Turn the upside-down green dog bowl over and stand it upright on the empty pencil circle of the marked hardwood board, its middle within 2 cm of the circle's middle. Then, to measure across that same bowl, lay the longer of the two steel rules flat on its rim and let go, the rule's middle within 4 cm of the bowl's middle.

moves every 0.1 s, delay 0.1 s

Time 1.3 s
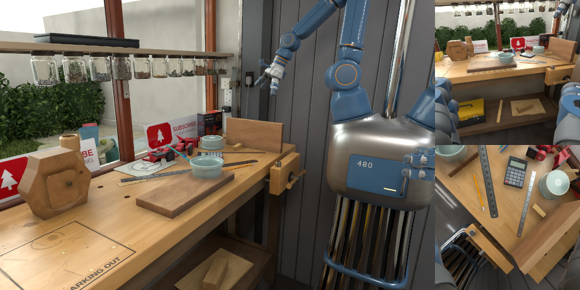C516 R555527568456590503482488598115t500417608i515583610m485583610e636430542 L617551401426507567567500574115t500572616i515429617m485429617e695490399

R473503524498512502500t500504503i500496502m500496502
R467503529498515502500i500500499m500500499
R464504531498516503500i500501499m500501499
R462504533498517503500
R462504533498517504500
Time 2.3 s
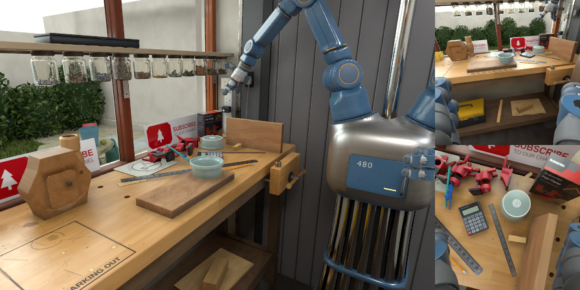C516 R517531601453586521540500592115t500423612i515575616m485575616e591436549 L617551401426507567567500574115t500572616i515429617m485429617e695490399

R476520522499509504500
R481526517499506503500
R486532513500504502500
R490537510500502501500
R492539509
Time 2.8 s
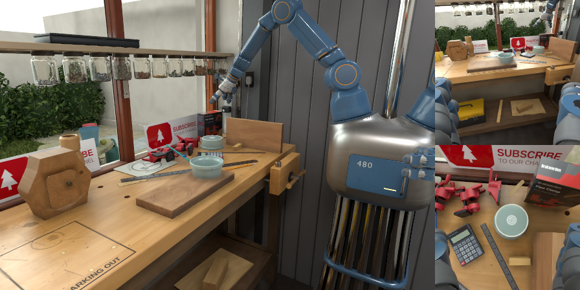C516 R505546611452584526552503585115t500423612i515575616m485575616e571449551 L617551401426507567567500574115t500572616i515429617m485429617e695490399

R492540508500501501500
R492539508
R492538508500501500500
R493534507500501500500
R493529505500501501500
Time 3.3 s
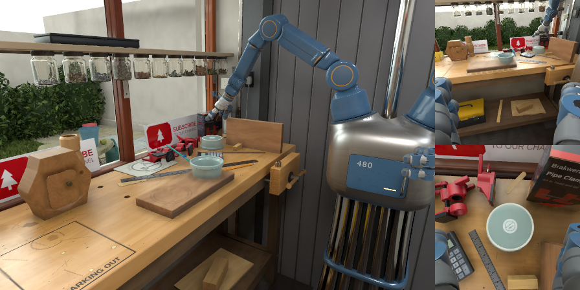C516 R501568616453584527554504584115t500423612i515575616m485575616e561464560 L617551401426507567567500574115t500572616i515429617m485429617e695490399

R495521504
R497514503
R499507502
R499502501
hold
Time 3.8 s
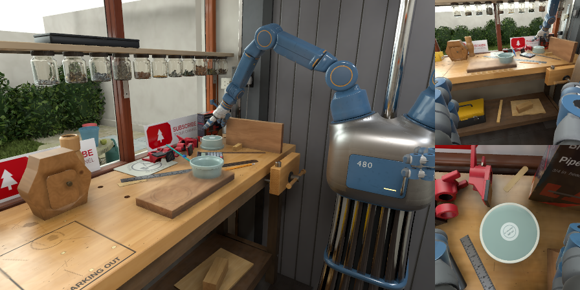C516 R498577617452584527555504584115t500423612i515575616m485575616e556473564 L617551401426507567567500574115t500572616i515429617m485429617e695490399

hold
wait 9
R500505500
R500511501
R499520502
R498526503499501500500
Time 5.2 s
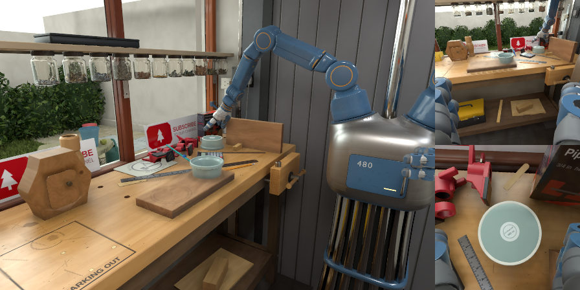C516 R498580617452584527555504584115t500423612i515575616m485575616e555475564 L617551401426507567567500574115t500572616i515429617m485429617e695490399

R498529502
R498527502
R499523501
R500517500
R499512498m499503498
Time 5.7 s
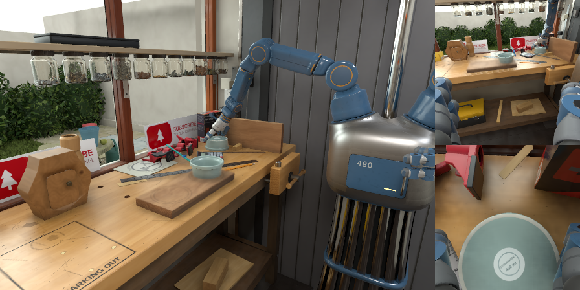C516 R498595619453584527555504583115t500423612i515575616m486577614e551487565 L617551401426507567567500574115t500572616i515429617m485429617e695490399

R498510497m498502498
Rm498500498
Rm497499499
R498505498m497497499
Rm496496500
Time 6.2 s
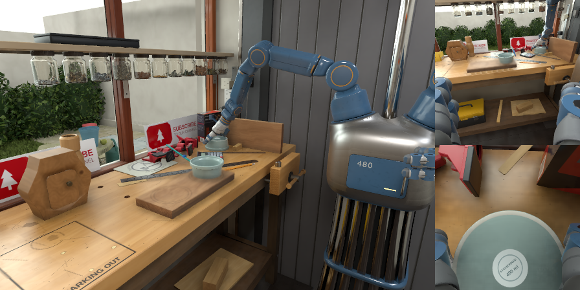C516 R498597618453584527555504583115t500423612i515575616m486579612e550490565 L617551401426507567567500574115t500572616i515429617m485429617e695490399

R500500499m497496501
R500496499m498496502
R500491500
R500485500500501500500m500497503
R501481500500503500500m501499502
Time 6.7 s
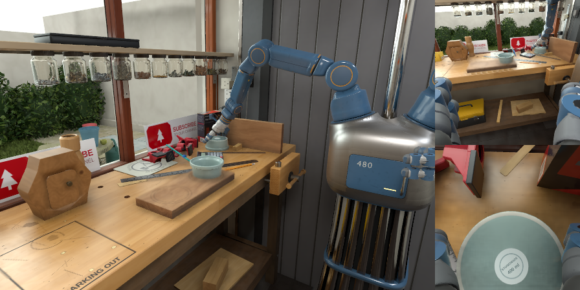C516 R498595618453584527555505583115t500423612i515575616m483575613e550489565 L617551401426507567567500574115t500572616i515429617m485429617e695490399

R502483498500507500500m501501501
R503488497500510500500m501502500
R505493497500513500500
R506498497500516500500m501501500
R505500496500517500500
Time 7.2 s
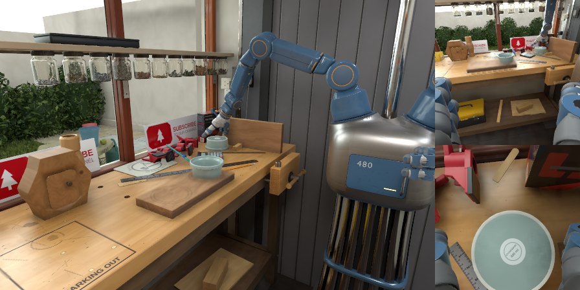C516 R499588617458584535570505572115t500423612i515575615m484577614e551481561 L617551401426507567567500574115t500572616i515429617m485429617e695490399

R505501496500517500500
R506501496500517500500
R506502496500516500500
R504505497500513500500
R502507498500509500500
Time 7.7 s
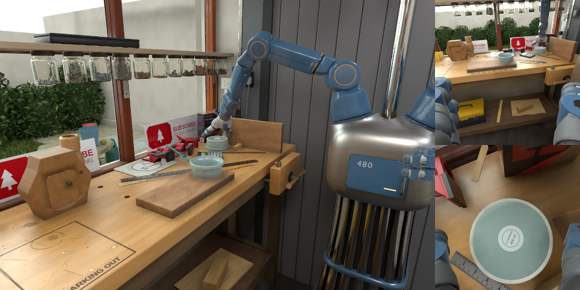C516 R502589614471584546588505546115t500423612i515575615m485577614e547482552 L617551401426507567567500574115t500572616i515429617m485429617e695490399

R501511499500505500500
R501514499500502500500
R501514500
R500513500
R500510500
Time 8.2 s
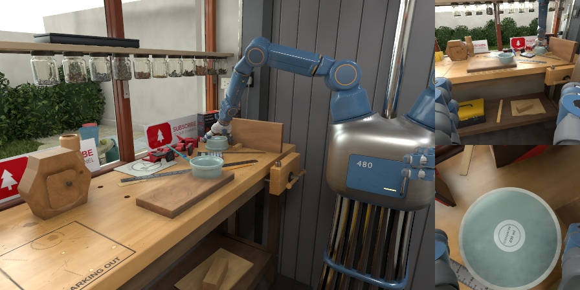C516 R503596614474584548591505540115t500423612i515575615m485577614e544488549 L617551401426507567567500574115t500572616i515429617m485429617e695490399

R500506500
Ri500503497
Ri500503497
Ri500503497
Ri500504496
Rt500503502i500495501m500496502
Rt500506503i500494502m500494503
R500500501t500506503
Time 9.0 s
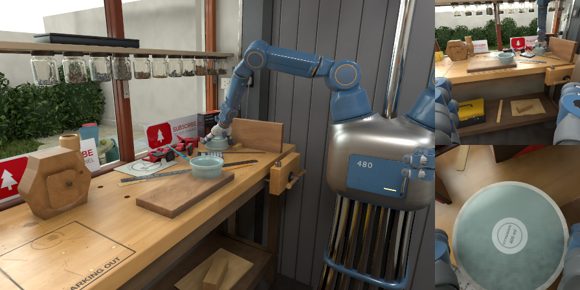C516 R503598614474584548591505540115t500424613i516575616m485575614e543491549 L617551401426507567567500574115t500572616i515429617m485429617e695490399

Rt500506502i500498500m500496502
Rt500504501i500502499m500496501
Rt500506500m500494501
Rt500506501m500493501
Rt500505500m500496500
Rt500507503i500490504m500493503
Rt500516505i500482506m500485505
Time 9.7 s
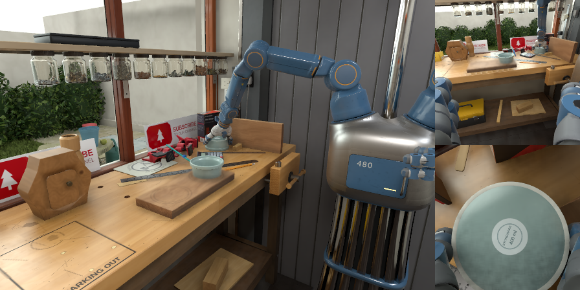C516 R503598614474584548591505540114t500434616i516573616m485568617e543491549 L617551401426507567567500574115t500572616i515429617m485429617e695490399

Rt500524504i500477506m500478505
hold
Rt500524503i499482504m500478504
hold
Rm500477504
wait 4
Re499502497
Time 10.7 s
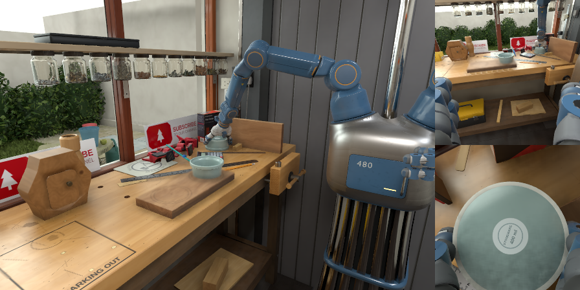C516 R503598614474584548591505540108t500436617i516567618m485567618e543491549 L617551401426507567567500574115t500572616i515429617m485429617e695490399

hold
Re497504493
Re496506489
Re495509485 Li500501500m500501500
R500498500e496506486 L499499501t500495500i500506500m500506500
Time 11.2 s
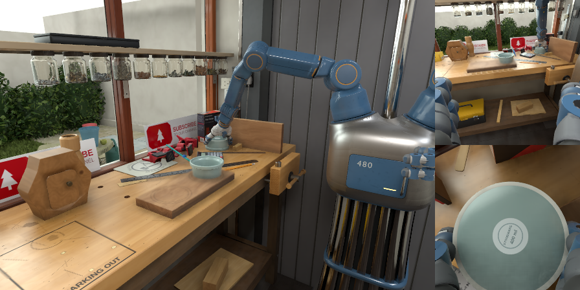C516 R503598614474584548591505540108t500436617i516567618m485567618e542493546 L617552401426507567567500574115t500572616i515429617m485429617e695490399

R500494500e498500491 L496498503t500488500i500512500m500512500
R499486499499500501500e502489497 L491498506499500500500t500488500i500511500m500511500
R500477497497499501500m503476504 L487498508498500499500t500489499i500511499m500511499
R501467494495498502500 L484497509498500499500t500490499i500511499m500511499
R502460490492497503500 L480495512498500499500t500489500i500511500m500511500
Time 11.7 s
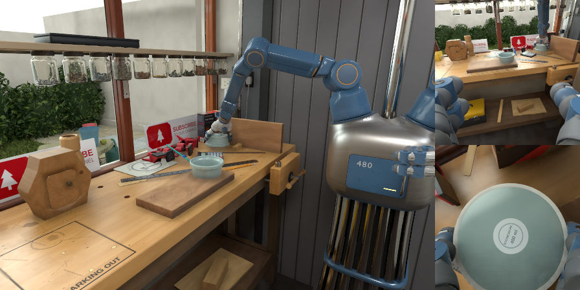C516 R503591613473585545591507541108t500436617i515567618m483567618e542489543 L612551404426509566567501574092t500559616i515444618m485444618e693489399

R503458485488495504500 L477495513498500499500t500488500i500512500m500512500
R504460480486494505500e522458509 L476496513498500499500t500488500i500512500m500512500
R504465475484493505500 L476496514497500499500t500488500i500512500m500512500
R504470471483493506500 L476495514497500499500t500488500i500512500m500512500
R505475469483493506500 L476495513498500499500t500488500i500512500m500512500
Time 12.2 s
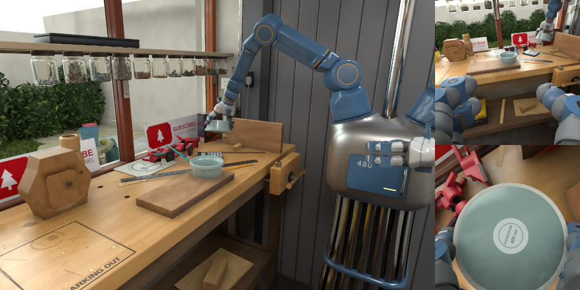C516 R505571602462591519585526546108t500437617i515567618m484567618e552468545 L599548411426513566567503574061t500542616i515459617m485459617e687486401

R504478467483493505500 L475496514498500499500t500497499i500502499m500502499
R504480465483493505500 L475496514497500499500t500490497i500509498m500509498
R505482463483493506500 L476496514497500499500t500496500i500504500m500504500
R505485459483493506500 L476495513498500499500t500493498i500505499m500505499
R505487456483493506500i499484504m504476504 L476495513498500499500t500487495i500511497m500511497
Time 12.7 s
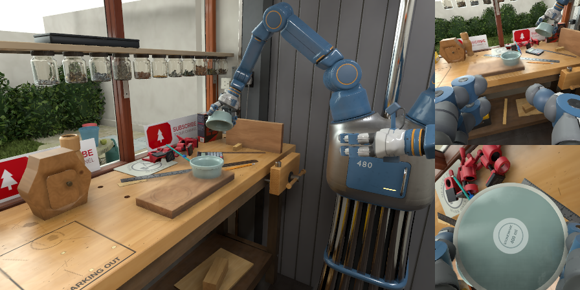C516 R507560583452587485575549545108t500437617i516567618m484567618e562456548 L584546419427518566568505574039t500531615i515469617m485469617e678484403

R505490452483492506500 L476496514497500499500t500499500i500501500m500501500
R506493450483492506500 L476496514497500499500t500494499i500505499m500505499
R506495448483493506500 L476495513498500499500t500506503i500496502m500496502
R506495448483493506500 L476495513498500499500
R506495448483493505500 L476495514497500499500
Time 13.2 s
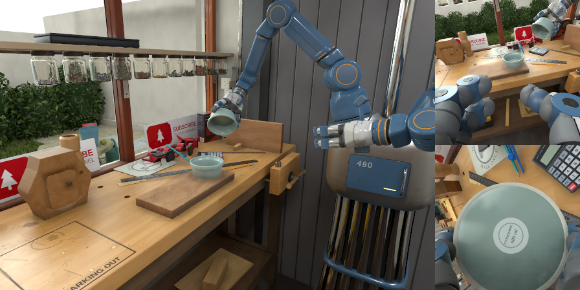C516 R510556555448571452563570535108t500437617i516567618m484567618e565453549 L571544426428522565568507573031t500527614i515473616m485473616e669483406

R507495449483493505500 L476495514497500498500
R507495449483493506500 L476495514
R507495449483493506500i497484504m504475504 L476496513498500499500
R506495448484493505500 L476496514497500499500
R506496448484493505500 L476495514497500499500
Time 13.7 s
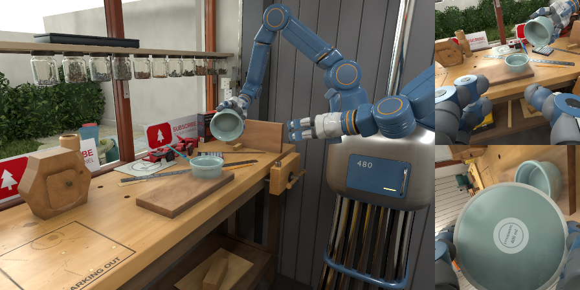C516 R514554526450545426551584517108t500437617i516567618m485567618e561456547 L557541434429527565569509572037t500530616i515471617m485471617e659482410

R507495448483493506500 L477495514497500499500
R507495449483493506500 L478497514e481499513
R506495449483493506500 L481498514498500499500
R506496448483493506500 L485500514
R507495448484493505500 L489502515
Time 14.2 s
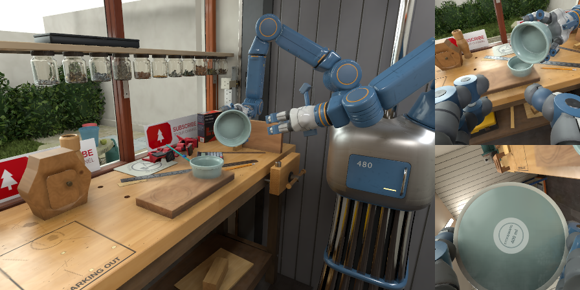C516 R517552497458514410540591495108t500437617i516567618m485567618e552467543 L544540442430532564569511571037t500530616i515471617m485471617e648482417

R507495449484493505500 L492503516499500500500
R506495453485493505500 L495504514
R506496460487494505500 L497504512499500500500
R505497470490496504500 L499503510
R503498480493497502500 L500501507
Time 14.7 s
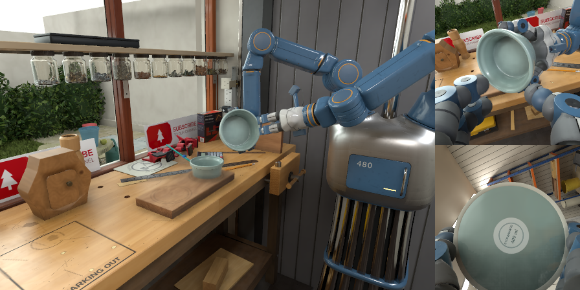C516 R520550471470484406533591474108t500437617i516567618m485567618e544481534 L540542449430533563569511571037t500530616i515471617m485471617e644483419

R502498489i496484504m504474504 L500500504
L500500502
hold
R500499501499500500500
hold
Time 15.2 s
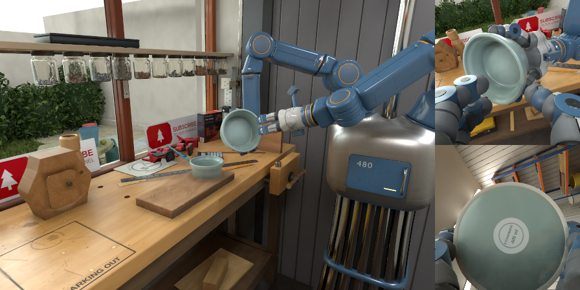C516 R521550467472480406533590471108t500437617i516567618m485567618e542485531 L540542450430533563569512571037t500530616i515471617m485471617e644483420

hold
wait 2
R502498501 L502499501
hold
R501498501500500501500 L501499500
hold
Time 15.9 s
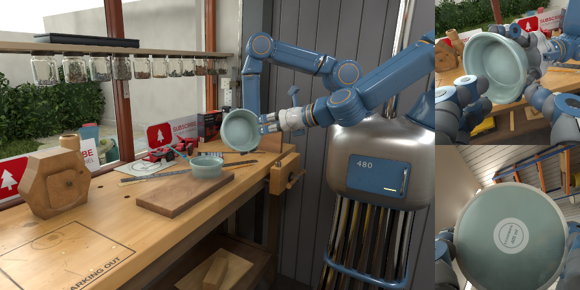C516 R521550467472479406533589470108t500437617i516567618m485567618e542485531 L541542450430533563569512571037t500530616i515471617m485471617e644483419

R500499500t500521503i496485504m505473504
L500500502
L499501506
L497503512499499500500
L494506518
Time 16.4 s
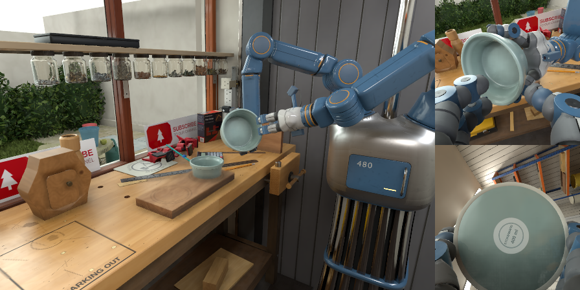C516 R521550467472479406533590470108t500437617i516567618m485567618e542485531 L540543452429533563569512571037t500530616i515471617m485471617e644483420

L493508522499499500500t500497500i500503500m500503500
L494508521t500496500i500505500m500505500
L495507518t500496500
L497504513t500496500i500505500m500505500
L498502508t500498499i500502499m500502499
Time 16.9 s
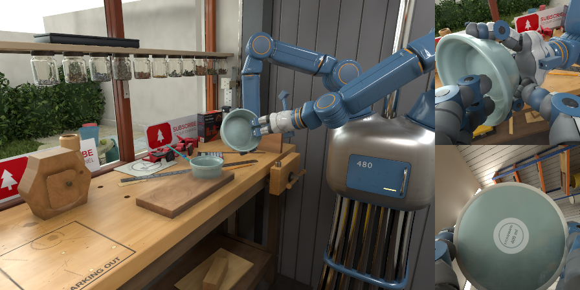C516 R521550467472479406533590470108t500437617i516567618m485567618e542485531 L536547462429534561568512572030t500527616i515474617m485474617e640486421

Lt500492497i500506497m500506497
L500500501t500499500i500501500m500501500
Lt500496499i500504499m500504499
Lt500501502i500500502m500500502
L501499500t500498501i500503501m500503501
Lt500498501i500503501m500503501
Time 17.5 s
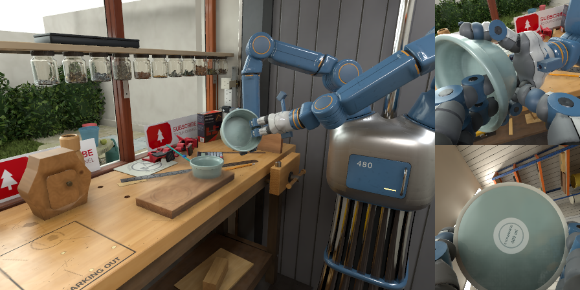C516 R521550467472479406533590470108t500437617i516567618m485567618e542485531 L536548464429534561568512572021t500522615i515479616m485479616e639487422

Lt500496500i500505500m500505500
Lt500496500i500505500m500505500
Rm505472504 Lt500496501i500506500m500501500
Lt500496500i500500499
Lt500495500i500499499m500499499
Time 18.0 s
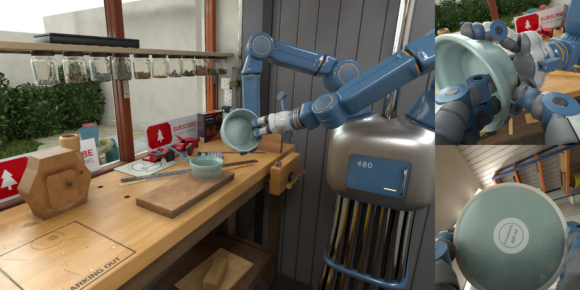C516 R521550467472479406533590470108t500437617i516567618m485567618e542485531 L536547463429534561568513572014t500519616i515483618m485482618e639487422

Lt500495500i500499499
Lt500495500
Lt500495500
Lt500495500
Lt500495497i500505498m500505498
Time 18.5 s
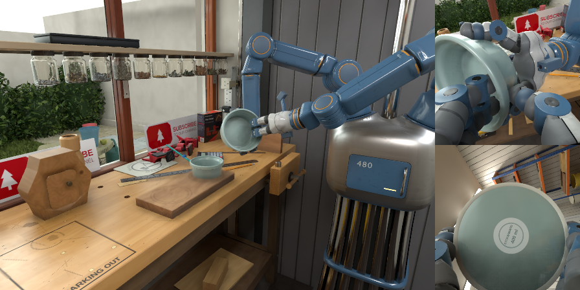C516 R521550467472479406533590470108t500437617i516567618m485567618e542485531 L536548464429534561568512572009t500512616i515481618m485480617e639487422

Lt500490492i500511495m500510495
Lt500485487i500516491m500515492
Lt500487488
Lt500487490
Ri496486504m506471504
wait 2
Rt500519503i498488503m506472504
Rt500516503i498489503m502477504
Rt500504502i498495502m502488504
Rt500498501i499500501m501498502
Rt500492499i500502500m501502500
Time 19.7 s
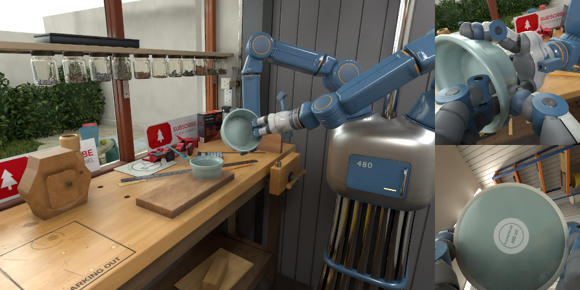C516 R521550467472479406533590470109t500436617i515568617m484568618e542485531 L536548464429534562568512572003t500509614i515483617m485483616e639487422

Ri500502500m501502500
hold
Rt500498499i500499501m501500500
hold
R500500501i500497502
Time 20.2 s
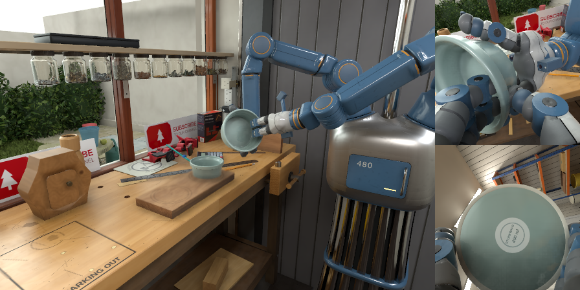C516 R521550467472479406533590470115t500429616i515573616m484572617e542485531 L536548464429534561568512572003t500509614i515483617m485483616e639487422

R499501504500500500500i500496502 L502498498
R498503509m501499501 L502497496499501500500
R496504514502500502500i500496502 L502497494498502501500
R495505518504500506500i500498501m501498501 L502497494496503502500t500488491i502515491m499512493
R494506522507500511500i500500499 L501498493493506503500
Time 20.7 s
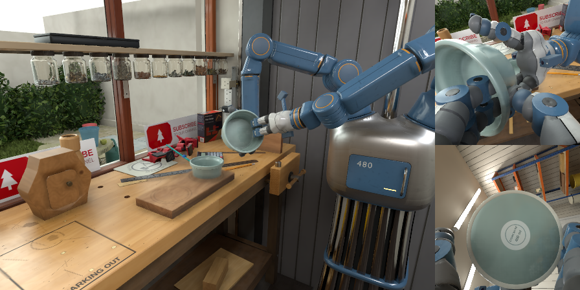C516 R520551471472480406532590471115t500428616i515570618m485572617e542486533 L536547462430534562569514571003t500509614i514482617m484485616e639486422

R493506525511500517500i500501499 L500498492491508504500i503517490m500510495
R493504525515500524500 L499499494489510505500i504518489m501508496
R494502523518500529500m500501500 L498500495488511506500
R494500521520499531500e507481499 L498500496487511506500
R495498520520498532500t500502501i500497500m499497500 L498501495487511506500
